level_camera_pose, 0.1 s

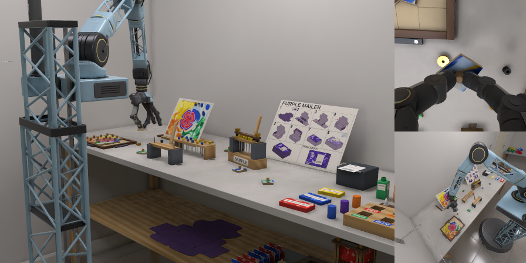R -293 471 2642, 0 100 0, 74 0 67, 7, tips 0 -18 176, 30 100 174, 0 12 178, -30 95 176. Camera 583, 0 19 98, 100 0 0
R427618910500600500574500567007t500500500i500500500m500500500r500500500

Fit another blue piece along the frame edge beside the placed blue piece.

R411621917500600501552499585000t500507497i500499500m500487495
